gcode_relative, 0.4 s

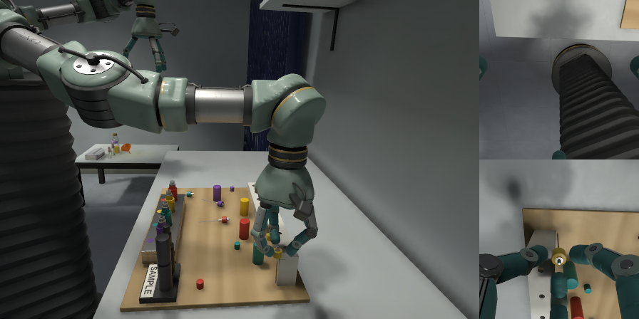R 397 -722 99, 0 0 -100, -50 86 0, 25, tips 0 -21 147, 18 10 146, -18 10 146. L 452 -25 360, 0 0 -100, 0 -100 0, 142, tips 0 82 147, 71 -41 147, -71 -41 147. Base. Camera 76 -1011 400, 58 74 -33, 79 -61 4

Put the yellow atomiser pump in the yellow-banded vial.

T1 G91 G1 X0.5 Y-0.3 Z-3.7 A0.0 B0.0 C0.0 S25.8
